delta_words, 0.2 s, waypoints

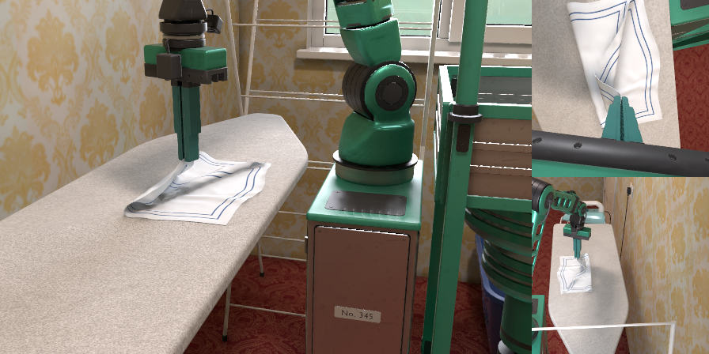R -122 254 872, 0 100 0, 82 0 -58, 2. Camera 1171, 0 32 95, 100 0 0

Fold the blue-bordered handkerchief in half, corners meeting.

R right 22 near 11 cw 4 open 3
